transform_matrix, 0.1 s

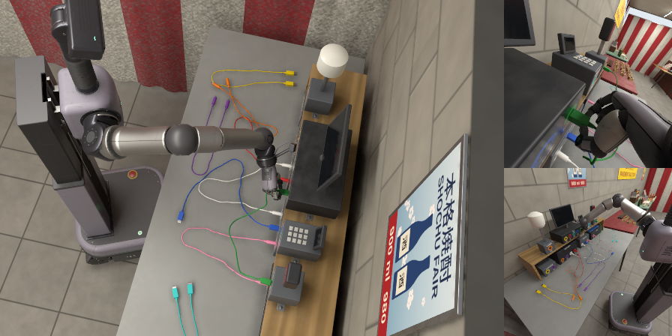R 589 -354 226, 43 -24 -87, -42 -91 4, 6, tips 11 24 91, 15 49 94, 5 38 53, -9 36 47. Base. Camera 254 -946 1816, 15 40 -91, 98 -21 7
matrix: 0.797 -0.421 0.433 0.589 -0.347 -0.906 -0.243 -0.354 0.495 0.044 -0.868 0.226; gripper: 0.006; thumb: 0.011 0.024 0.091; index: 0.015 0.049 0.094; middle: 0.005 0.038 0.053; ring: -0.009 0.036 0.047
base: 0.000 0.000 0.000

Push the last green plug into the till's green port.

matrix: 0.798 -0.419 0.434 0.587 -0.345 -0.907 -0.241 -0.354 0.494 0.042 -0.868 0.226; gripper: 0.000; thumb: 0.016 0.038 0.083; index: 0.019 0.030 0.080; middle: 0.005 0.037 0.053
